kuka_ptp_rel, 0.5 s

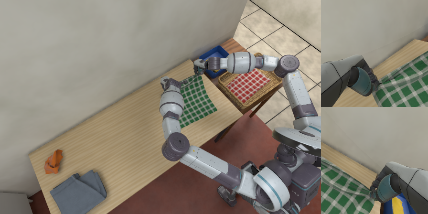R joints 130 33 -102 85 65 -64 65, 924 -111 168, 0 0 -100, 100 -8 0, 0, tips 23 47 154, 30 65 155, 6 60 153. L joints 141 34 -122 81 81 -46 51, 946 173 170, 1 0 -100, -100 8 -1, 0, tips 20 -48 153, 30 -58 153, 6 -64 155. Torso joints 377. Base. Camera 291 626 1500, 37 -22 -90, -57 -82 -4

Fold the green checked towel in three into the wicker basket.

R: PTP_REL {A1 5.48, A2 2.61, A3 0.99, A4 4.26, A5 2.25, A6 -2.74, A7 -1.02}
L: PTP_REL {A1 6.50, A2 1.63, A3 0.16, A4 5.07, A5 0.57, A6 -3.58, A7 2.89}
SET_torso({t1 -0.9})
